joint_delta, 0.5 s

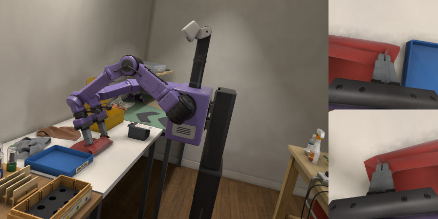R joints 96 -4 62 53 99 108 -162, 485 40 63, -44 1 -90, 7 100 -2, 2. L joints 125 -9 0 80 32 -85 24, 489 195 63, -44 1 -90, 3 100 0, 2. Torso joints 710. Base. Camera -79 1309 554, 19 -96 -22, -96 -23 17

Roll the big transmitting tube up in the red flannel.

R480472485439495522463501 L465503498457503480511501 B500500500
